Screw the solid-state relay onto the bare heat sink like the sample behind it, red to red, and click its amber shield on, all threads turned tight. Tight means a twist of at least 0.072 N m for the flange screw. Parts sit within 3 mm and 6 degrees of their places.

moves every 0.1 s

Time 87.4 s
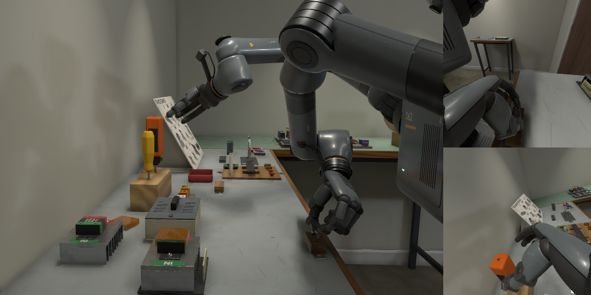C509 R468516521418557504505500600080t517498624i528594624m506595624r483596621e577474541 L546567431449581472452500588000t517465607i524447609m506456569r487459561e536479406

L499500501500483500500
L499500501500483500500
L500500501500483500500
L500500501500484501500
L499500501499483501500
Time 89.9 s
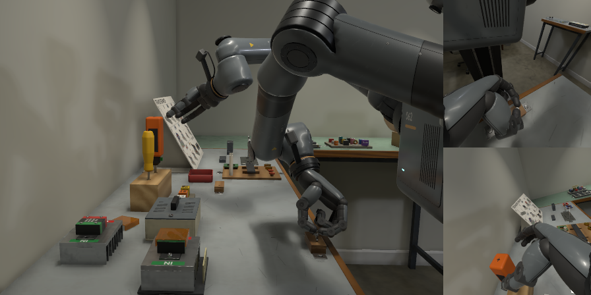C509 R468516521418557504505500600080t517498624i528594624m506595624r483596621e577474541 L545569432465578449407476527000t517465607i524447609m506456569r487459561e531481395

hold
hold
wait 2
L500501499
L500502499
L500502500
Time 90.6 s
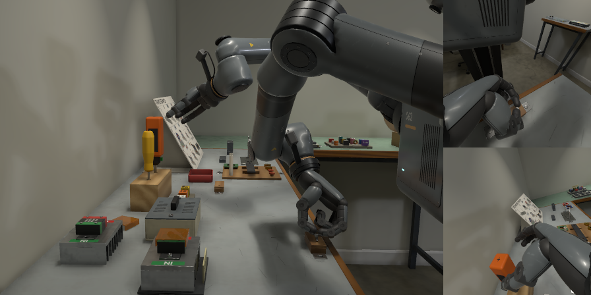C509 R468516521418557504505500600080t517498624i528594624m506595624r483596621e577474541 L545569432465579449407476527000t517465607i524447609m506456569r487459561e531481395

L500502500
L501502500
L501502500
Lt502497499i500501499
hold
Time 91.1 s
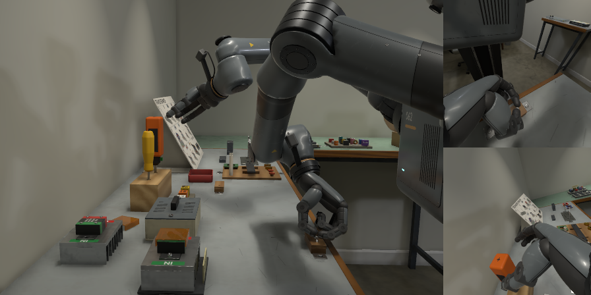C509 R468516521418557504505500600080t517498624i528594624m506595624r483596621e577474541 L545570432465579449407476527000t517465607i524447609m506456569r487459561e531481395

hold
hold
hold
L500499500
hold
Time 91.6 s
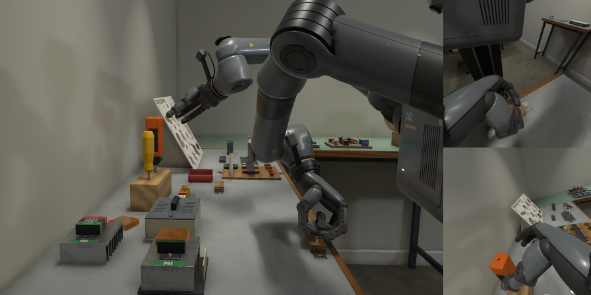C509 R468516521418557504505500600080t517498624i528594624m506595624r483596621e577474541 L545570432465579449407476527000t518465607i525446609m506456569r487459561e531481395

hold
hold
hold
L500501500
hold
L500501500
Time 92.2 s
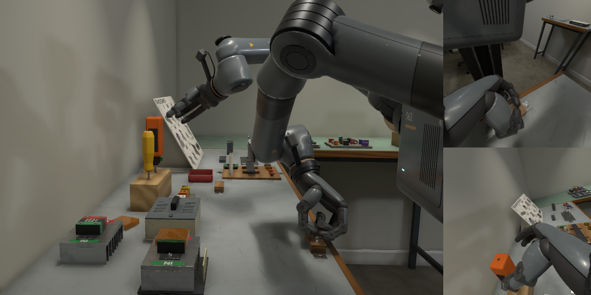C509 R468516521418557504505500600080t517498624i528594624m506595624r483596621e577474541 L545570432465579449407476527000t518465607i525446609m506456569r487459561e531481395

L500501500
hold
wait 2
Ri500501500m500499500
Rt500497500i500504500m500486498r501492500
Rt500493500i500504501m500462483r502472493
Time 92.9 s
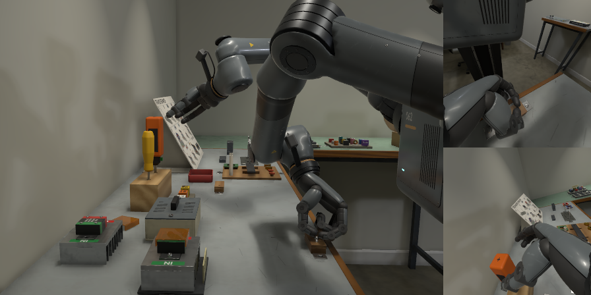C509 R468516521418557504505500600080t517498624i528596625m506592624r483594621e577474541 L545570432465579449407476527000t518465607i525446609m506456569r487459561e531482396

Rt501491499i501508500m500455465r504451472
Rt500492498i500504500m500464459r503454451
Ri500505499m500484470r501474455
Rm500495486r500492477
Rt500499500m500498493r500499493
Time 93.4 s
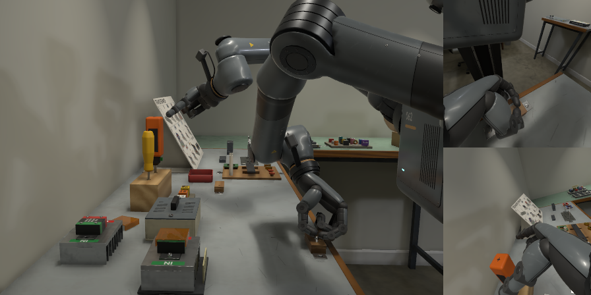C509 R468516521418557504505500600070t517487622i529605624m506544579r487540571e577474541 L545570432465579449407476527000t518465607i525446609m506456569r487459561e531482396

Rm500500495r500500496
hold
Rt500502501i500499501 Lt500498499i500502499
R502491494500497499500t500507502i499494501 Lt500499500i500501500
R503481487500493497500t500511502i499489501 Lt500501500i500499500
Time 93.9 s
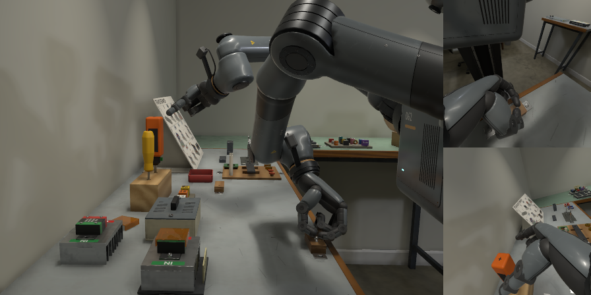C509 R468514519419558501502500600064t517491623i528600626m506544575r487540567e578474541 L545570432465579449407476527000t518465607i525446609m506456569r487459561e531482395

R505478478499489496500t500506502i500495502
R505480470499485495500t500501500i500503499e510493500 Lt500503500i500497500
R503488466499483494500t500502500i500500499e506494499 Lt500506500i501492500m500500502r500501502
R500495464500483494500i500498499e500497498 L500499499t500504500m500500504r500501504
R497503464500483494500e495499497 L500496500m500500505r500501505
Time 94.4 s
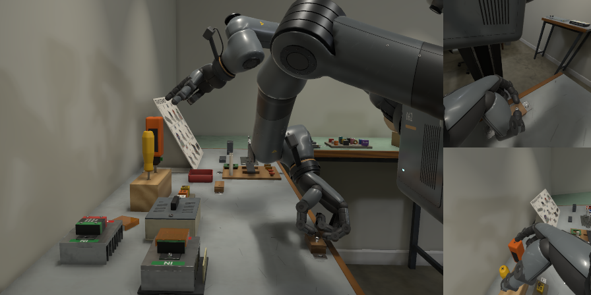C509 R470507501428566479474502596055t517498624i528595625m506544575r487540567e581471541 L545570432465579449407476527006t518470607i525439609m506456572r487460564e531482395

R494509463500482495500i500499500e492500496 L500491500
R491515463500482495500t500508501i499492501m500500498r500500498 L500483499502504499500m500500502
R489520462501483495500t500499500i500499500m500500501r500500501 L501476497505509497500
R487524462501483495500t500504500i500494500m500500499r500500499 L501481496508513494500r500500501e503485482
R485526463502482496500t500496499i500503499m500500501r500500501 L501491495510517492500
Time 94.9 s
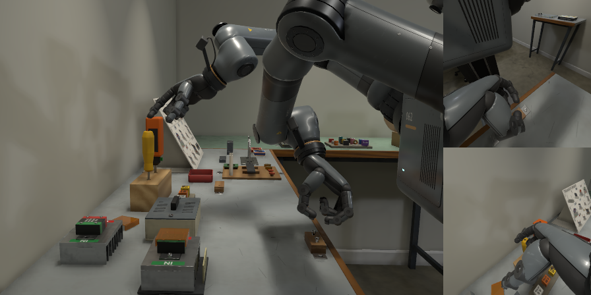C509 R465518479446573459444505583049t517501624i528590625m506544574r487540566e573472537 L546561431463585462410478539007t518470607i525438609m506456574r487460566e532476390

R483528464502482496500t500501500i500498500 L501497495510519491500
R481528465502483496500t500497499i500504500 L501499495510519491500
R480527467502483496500 L500499496510518490500
R481526467502482497500 L500498496509518489500
R480524468502482497500 L500498495507518489500
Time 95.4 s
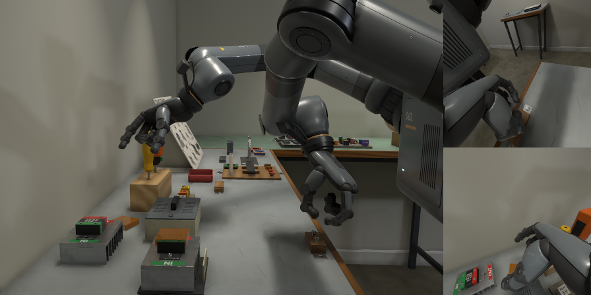C509 R456533460467579448420506560054t517498623i528594625m506544575r487540567e559479530 L546561429472596491426484565007t518470607i525438609m506456574r487460567e531476378

R480522470503483497500 L500498496507519488500
R479520471503483498500 L500499496506519487500
R479519471503482498500 L500499496505519487500
R479517472503482498500 L499499497504518487500
R479515472503483498500 L499499497503518487500
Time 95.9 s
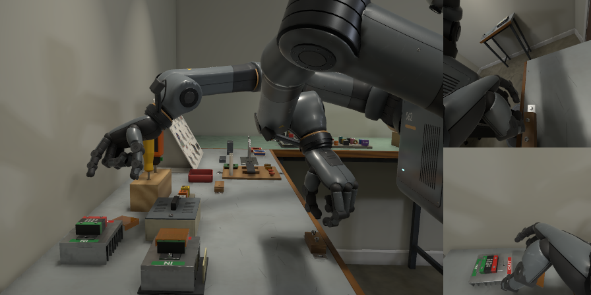C509 R447542445487583445406508534054t517498623i528594625m506544575r487540567e546492518 L547560428493600506448491585007t518470607i525438609m506456574r487460567e530480370

R481513475503485498500 L499499498502519487500
R485510480503487499500 L499500498501519487500e498505500
R491506488501492500500 L500499498501519486500
R497502496 L500499499500518487500
L500504500499514490500
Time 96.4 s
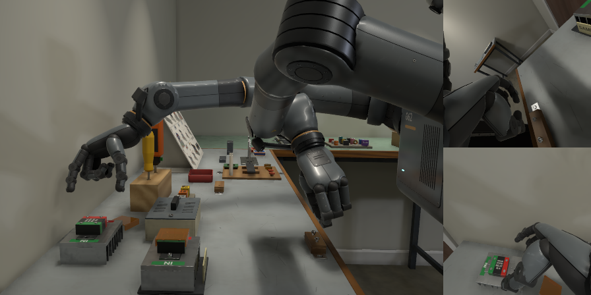C509 R441546436499585447402509515054t517498623i528594625m506544575r487540567e540502507 L547560427523597506482499598007t518470607i525438609m506456574r487460567e528484369

L501510499499509493500
L500509499499505497500
hold
L500500500500500500500
hold
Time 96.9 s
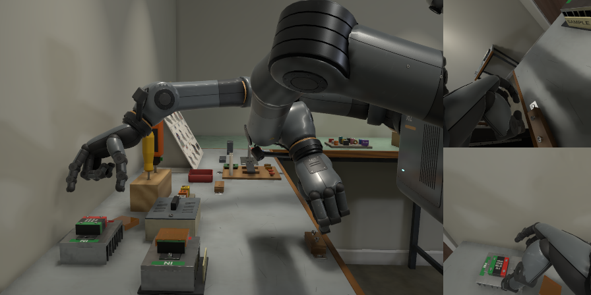C509 R441546436499585447402509516054t517498623i528594625m506544575r487540567e540502508 L548563427528596503488500599007t518470607i525438609m506456574r487460567e527487371

hold
R500507496t500503500
R500514491t500506500i500496500
R500520487500499500500t500506500
R499522486t500506500
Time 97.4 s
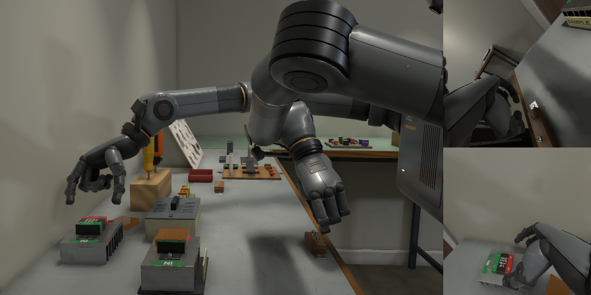C509 R441553432500585447401509515047t517504623i528591625m506544575r487540567e539504505 L547563427528596503488500599007t518470607i525438609m506456574r487460567e527487371

R499523486t500506500i500496500
R500522487t500505500i500496500
R500516489t500505500
R500511493t500504500i500496500
Rt500504500i500496500
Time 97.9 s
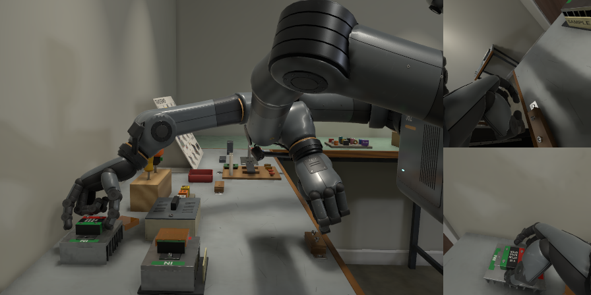C509 R440562426500585447401509515037t517511623i527585625m506544575r487540567e537509500 L547563426528596503488500599007t518470607i525438609m506456574r487460567e527487371

R500502499i500496500
R500500500t500502500i500496500
Rt500502500i500496500
Rt500502500i500495500
Rt500498500i500495500
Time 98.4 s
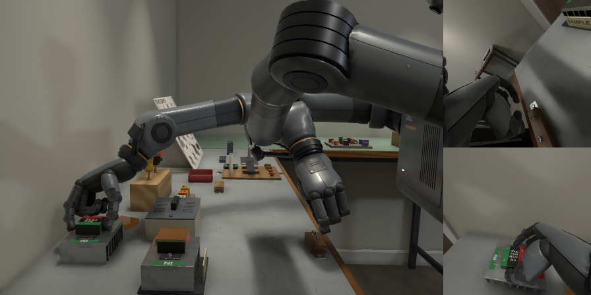C509 R440562426499585447402509515031t517513623i526579625m506544575r487540567e537509500 L548563426528596503488500599007t518470607i525438609m506456574r487460567e527487371

Ri500495500
Ri500494500
Ri500494500
Ri500494500
Ri500494500
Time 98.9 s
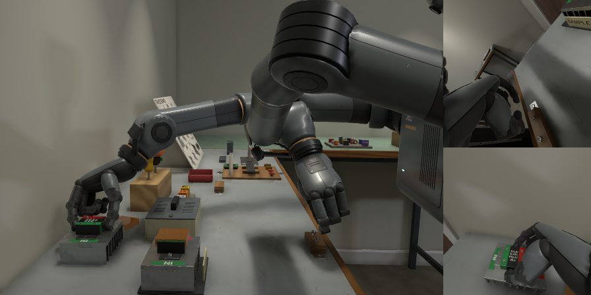C509 R440562426499585447402509515030t517511623i526571625m506544575r487540567e537509500 L547563426528596503488500599007t518470607i525438609m506456574r487460567e527487371

Ri500494500
Ri500496500
Rt500508500i499494498m500500499r500500499
Rt501515499i499489497m500500497r500500497
Rt501519498i499485495
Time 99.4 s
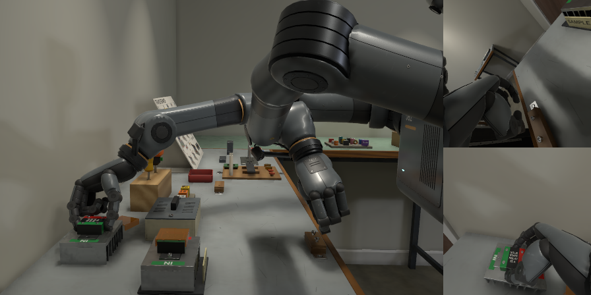C509 R440562426499585447402509515027t516512624i525567625m506544573r487540565e537509500 L547563426528596503488500599007t518470607i525438609m506456574r487460567e527487371

Rm500500497r500500497
Rt502518498i499483495m500500497r500500497
Rm500500497r500500497
Rm500500497r500500497
R500499500
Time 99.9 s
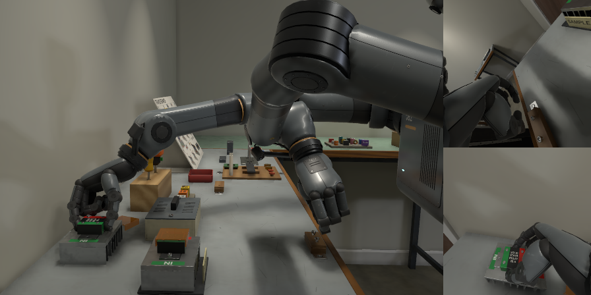C509 R440562426500585447402509515026t516513623i525567625m506544568r487540560e537509500 L548563427528596503488500599007t518470607i525438609m506456574r487460567e527487371

R500496502t503518498m500500497r500501497
R500492504
R500493503
Rt504518498m500500497r500501498
hold
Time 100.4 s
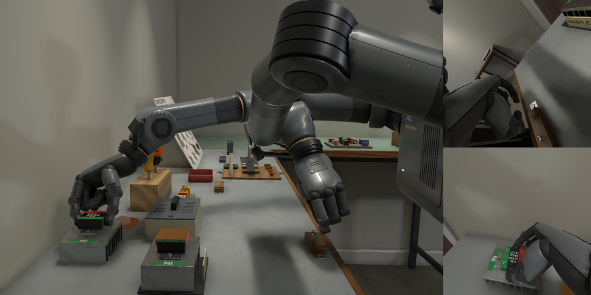C509 R440560427499585447402509515026t515513624i525567625m506544565r487541558e537508501 L548563427528596503488500599007t518470607i525438609m506456574r487460567e527487371

R500499499
hold
hold
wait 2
R500501502500501500500
R499503504500503500500
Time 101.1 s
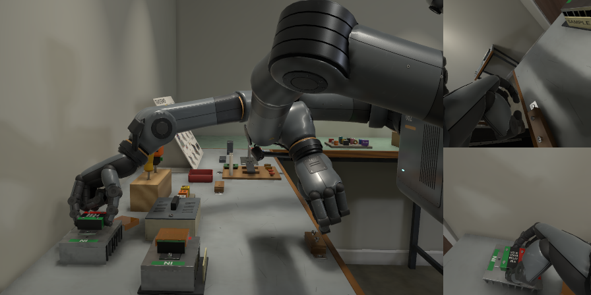C509 R440561428499585447402509516026t516513624i525567625m506544564r487542556e537508501 L547563426528596503488500599007t518470607i525438609m506456574r487460567e527487371

R499503503
R499502501
R500502500
R501503500
hold
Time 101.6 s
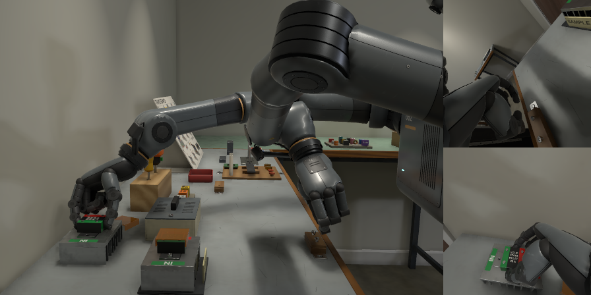C509 R440562428498585447402509518026t516513624i525567625m506544564r487542556e537509501 L547563426528596503488500599007t518470607i525438609m506456574r487460567e527487371

hold
R500500500
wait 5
R501500499
hold
hold
R500500500
hold
hold
R500501500
hold
hold
hold
hold
R501500500
R500499500
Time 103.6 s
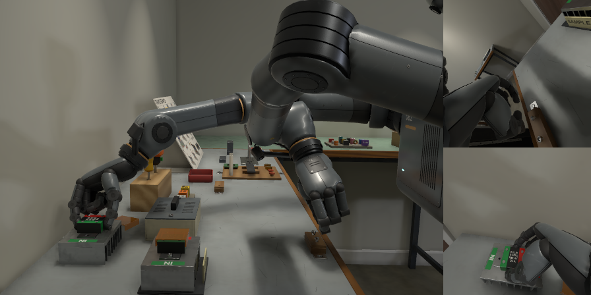C509 R440562428498585447402509518026t517513624i525567625m506544564r487542556e537509501 L548563427528596503488500599007t518470607i525438609m506456574r487460567e527487371

hold
hold
hold
R500501500
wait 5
R500499500
hold
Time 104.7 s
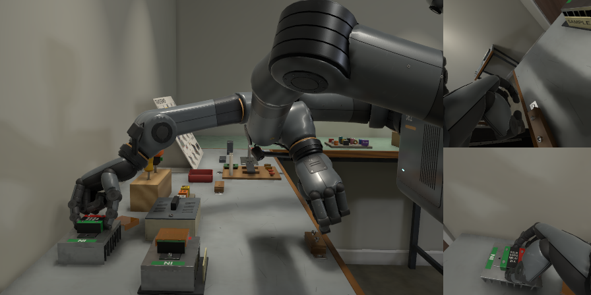C509 R440562428498585447402509517026t517513624i525567625m506544564r487542556e537509501 L548563426528596503488500599007t518470607i525438609m506456574r487460567e527487371

R499499500
hold
R499500500
hold
R500501500
hold
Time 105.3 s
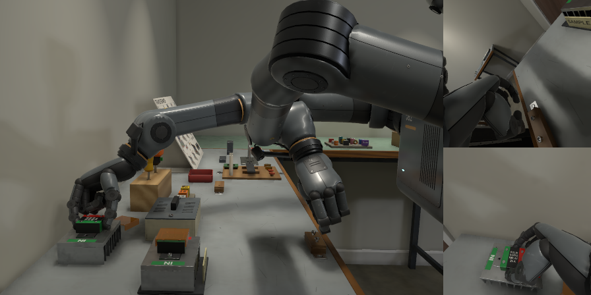C509 R439562428498585447402509518026t517513624i525567625m506544564r487542556e537509500 L548563427528596503488500599007t518470607i525438609m506456574r487460567e527487371

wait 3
R500499500
hold
hold
R499499500500499500500
R499500500
hold
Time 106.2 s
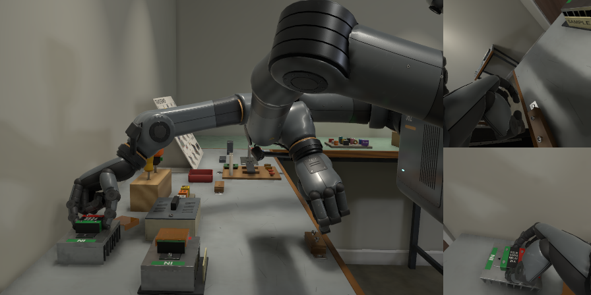C509 R439562428499585447402509517026t517513624i525567625m506544564r487542556e537510500 L548563427528596503488500599007t518470607i525438609m506456574r487460567e527487371

R500501500
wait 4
R500500500
R500499500
hold
R499499500500501500500
hold
R500501499
hold
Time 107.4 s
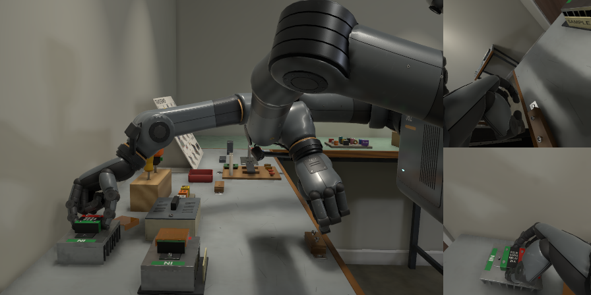C509 R439562428498585447402509517026t517513624i525567625m506544564r487542556e537510499 L548563427528596503488500599007t518470607i525438609m506456574r487460567e527487371

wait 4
Rt502509499i499492498
Rt500499500i500499500
Ri500501500
Rt500498500i500501500
Rt500498500i500502500
Rt500498500i500503500
Rt500493500i501514500m500499504r500499504
Rt500489500i502523499m500499507r500498506
Rt501486500i503530498m500500509r500498506
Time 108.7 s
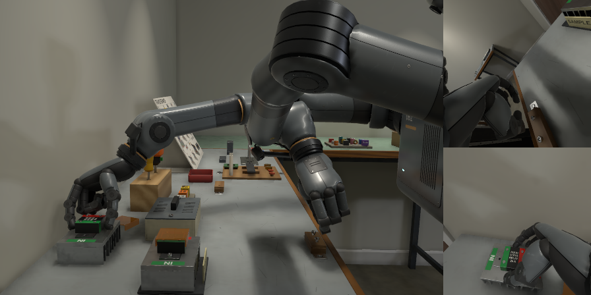C509 R439562428498585447402509517040t516505624i527580625m506543567r487541560e537510499 L548563426528596503488500599007t518470607i525438609m506456574r487460567e527487371

Rt500489500i502525497r500499506 L500500500
Rt500496500i500507500m500501504
Rt500501500i500496501m500500502r500501503
Rt500504500i499492502m500500502
Rr500500501
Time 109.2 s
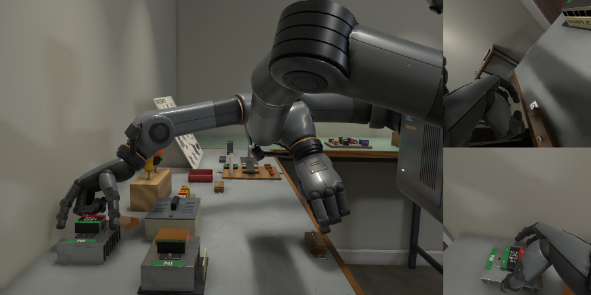C509 R439563428498585447402509517056t517497624i528596625m506543574r487540566e537510499 L548563426528596503488500599007t518470607i525438609m506456574r487460567e527487371

hold
hold
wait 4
R500494500
R500486500
R503478506500503500500e502480507
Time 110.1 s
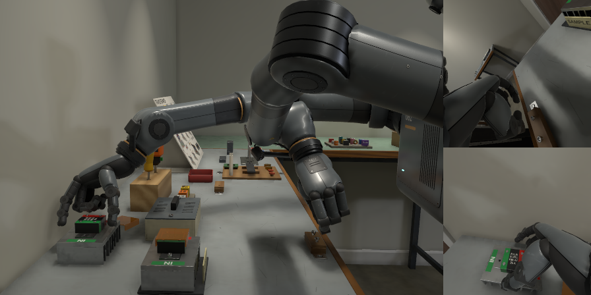C509 R439560428498585447402509518053t517499624i528594625m506544575r487540566e537508500 L547563427528596503488500599007t518470607i525438609m506456574r487460567e527487371

R509474516499507501500e507471521
R514472526497513502500
R519472535496517502500
R522472539496519502500
R523473539496519502500
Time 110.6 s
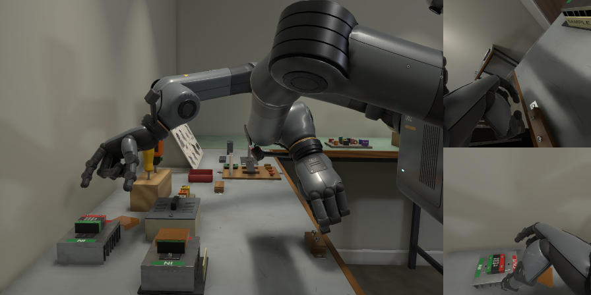C509 R445547441484582445408508538053t517499624i528594625m506544575r487540566e545489515 L548563427528596503488500599007t518470607i525438609m506456574r487460567e527487371

R524474538497519502500
R525473537497519503500
R525473536497518503500
R525473536498518503500
R526474536498518503500
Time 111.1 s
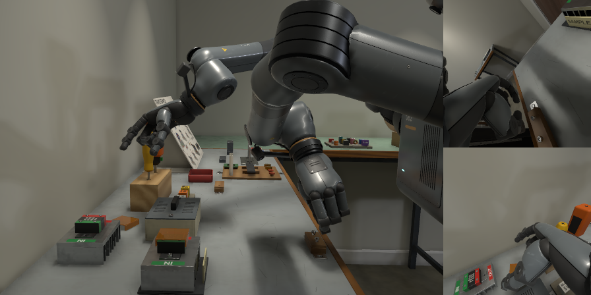C509 R459531464458576450428506570053t517499624i528594625m506544575r487540566e561475528 L548563427528596503488500599007t518470607i525438609m506456574r487460567e527487371

R526474536498517503500
R526474537499517504500
R526475537499518504500
R524477538499518504500e527492513
R521479540499519505500
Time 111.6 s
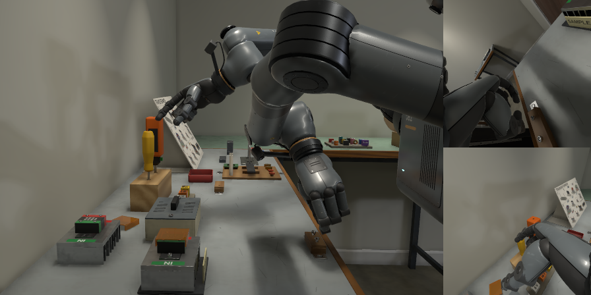C509 R472517485438570465454504589053t517499624i528594625m506544575r487540566e577470538 L548563427528596503488500599007t518470607i525438609m506456574r487460567e527487371

R516484543500520505500
R509490546500521506500
R500497547501521506500
R490505547501520506500
R484510541502518506500e488501495
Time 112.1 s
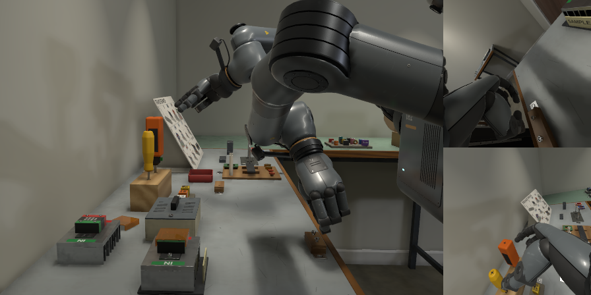C509 R475512508423562488486502599053t517499624i528594625m506544575r487540566e583471542 L548563427528596503488500599007t518470607i525438609m506456574r487460567e527487371

R483512533502514505500e485500492
R487509521501509503500
R494504509501505501500
R499500502
hold
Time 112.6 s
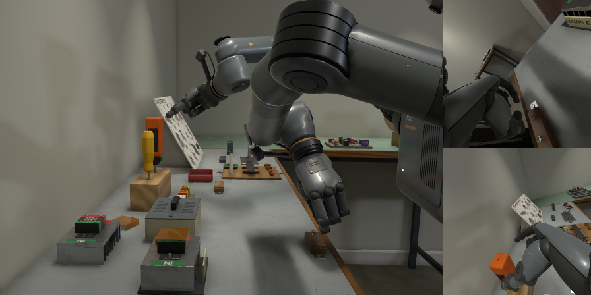C509 R468516521418558504505500600053t517499624i528594625m506544575r487540566e578471539 L548563427528596503488500599007t518470607i525438609m506456574r487460567e527487371

hold
hold
hold
R499499499
hold
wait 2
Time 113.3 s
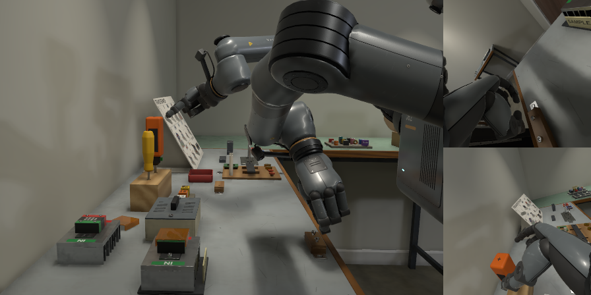C509 R468516520418558504505500600053t517499624i528594625m506544575r487540566e577471539 L548563426528596503488500599007t518470607i525438609m506456574r487460567e527487371

L498506506500501500500
L495512512501502500500
L495514511
L497513506500501501500
L499511502
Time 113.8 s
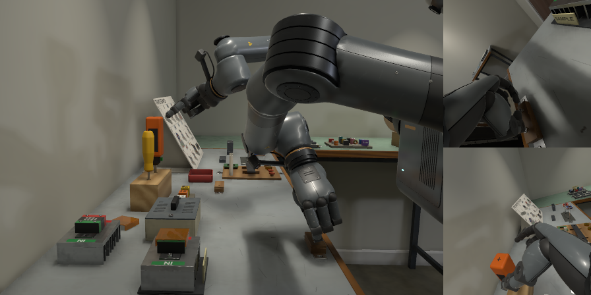C509 R468516520419558504505500600053t517499624i528594625m506544575r487540566e577471539 L546568431527596503490500600007t518470607i525438609m506456574r487460567e526490376

L501508501
L501505500
L500504500
hold
hold
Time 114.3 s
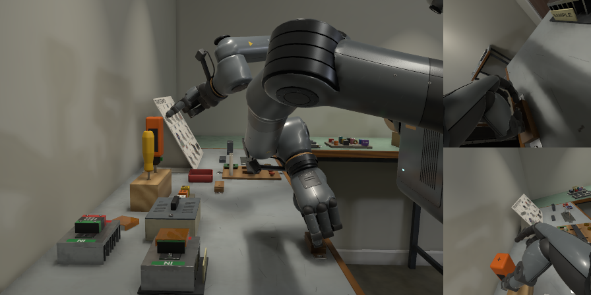C509 R468516520418558504505500600053t517499624i528594625m506544575r487540566e577471539 L546571431527596503491500600006t518470607i525438608m506456574r487460567e526492377

Lt499499500
hold
Li500500501
hold
Lt500500501
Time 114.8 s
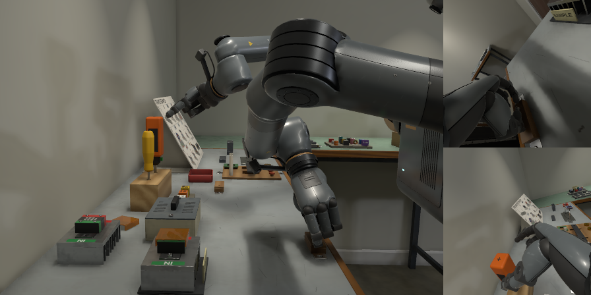C509 R468516520418558504505500600053t517499624i528594625m506544575r487540566e577471539 L546571431527596503490500600006t517469607i525438609m506456574r487460567e526492377

hold
hold
Lt501500500
hold
hold
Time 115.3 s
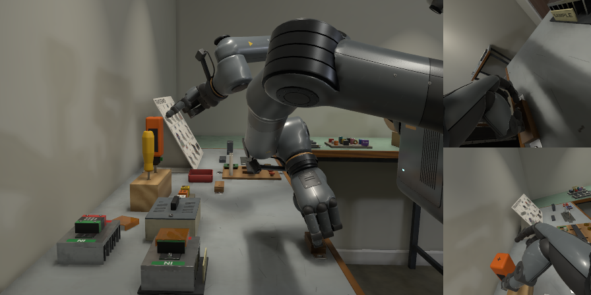C509 R468516520418558504505500600053t517499624i528594625m506544575r487540566e577471539 L546571431527596503490500600005t517469608i525438609m506456574r487460567e526492377

Lt500501500
hold
L500500500i500499501
L500498500
L500497500
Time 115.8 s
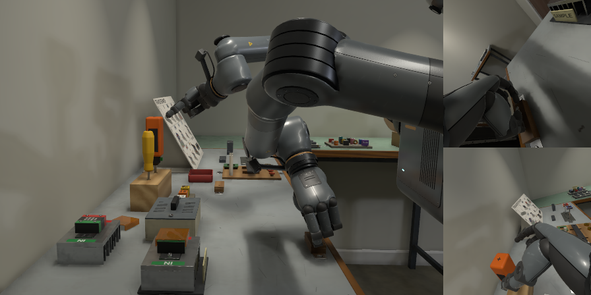C509 R468516520418558504505500600053t517499624i528594625m506544575r487540566e577471539 L546571431527596503491500600007t517470608i525437610m506456574r487460567e526491377

hold
L500499500
Li500501500
Li500501499
hold
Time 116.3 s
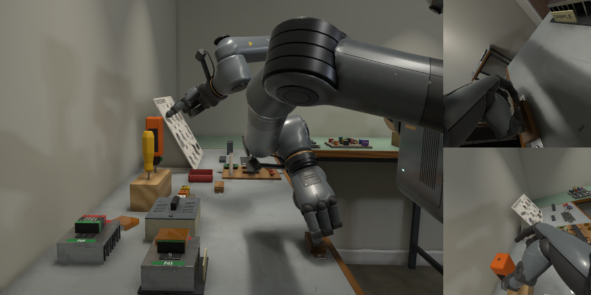C509 R468516520418558504505500600053t517499624i528594625m506544575r487540566e577471539 L546570431527596503491500600007t517470608i525438609m506456574r487460567e526491377

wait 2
Lt500495499i500505500
hold
Lt500496500
Lt500497500i499505500
Li500505500
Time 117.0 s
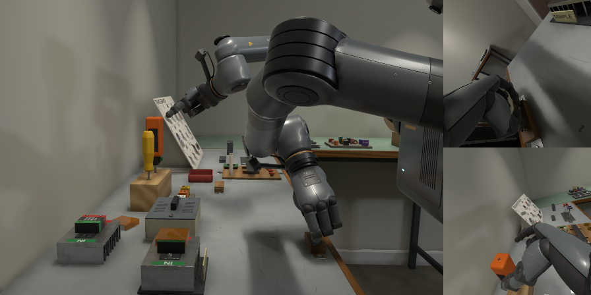C509 R468516520418558504505500600053t517499624i528594625m506544575r487540566e577471539 L546570431527596503491500600000t517465608i525444609m506456574r487460567e526491377

Lt500497500i500505500
Lt500501500i500501500
Lt501499498i500502498m500500499r500500498
Lt501498498m500500497r500500497
Lt501496499i500503499
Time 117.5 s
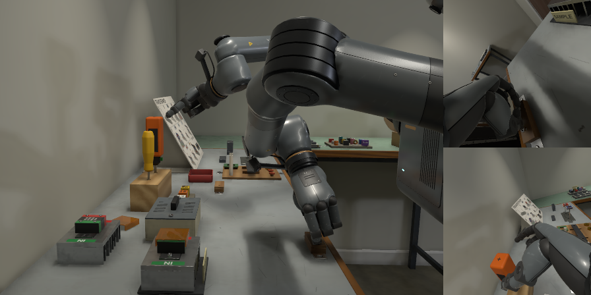C509 R468516520418558504505500600053t517499624i528594625m506544575r487540566e577471539 L546570431527596503491500600000t517466607i525446609m506456573r487460565e526491377

Lm500500497r500500497
Lm500500497r500499498
Li500503498r500499498
L500499500
L500497500
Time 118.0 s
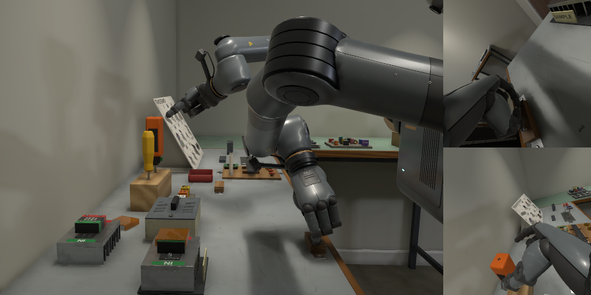C509 R468516520418558504505500600053t517499624i528594625m506544575r487540566e577471539 L546570431527596503491500600000t517465608i525446610m506456569r487459562e526491377

L500496500
L500496500
L500493500
L501490500
L501492500
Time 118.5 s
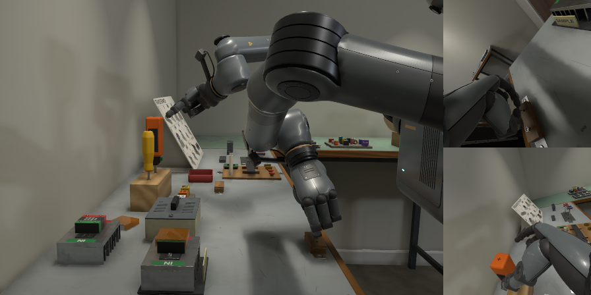C509 R468516520418558504505500600053t517499624i528594625m506544575r487540566e577471539 L546566431527596503491500600000t517465608i525446609m506456569r487459562e526489376

hold
L500499499
hold
L500500500
hold
hold
